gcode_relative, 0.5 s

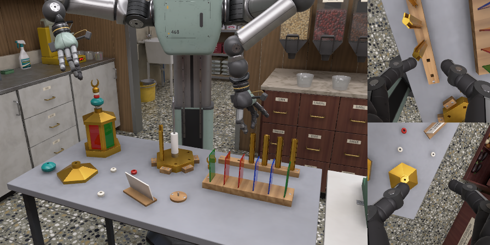R 521 -358 1244, 26 35 -90, 91 22 35, 53, tips 0 -36 145, 23 103 129, 0 35 147, -23 103 129. L 435 259 1022, 7 22 -97, 81 -58 -8, 32, tips 0 26 145, 23 -103 129, 0 -24 147, -23 -102 130. Base. Camera 1613 141 1489, -93 -10 -36, -10 99 -2

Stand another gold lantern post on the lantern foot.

T1 G91 G1 X0.5 Y0.3 Z-0.2 A0.0 B0.0 C0.0 S53.3
T2 G91 G1 X-10.3 Y19.4 Z-16.5 A-0.2 B-0.2 C-7.7 S32.2
